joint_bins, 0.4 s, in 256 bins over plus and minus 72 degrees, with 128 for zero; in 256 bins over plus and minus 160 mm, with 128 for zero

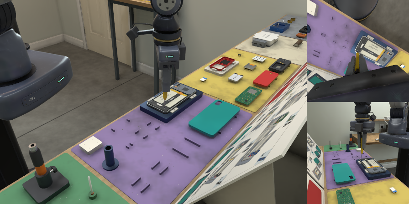R joints -15 43 88 0 50 -12, 507 116 101, 0 0 -100, -45 89 0, 11. Torso joints 545. Base. Camera 713 -456 449, -33 77 -55, 92 38 -1

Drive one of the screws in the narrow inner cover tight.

128 128 128 128 128 39 0 128 128 128 128
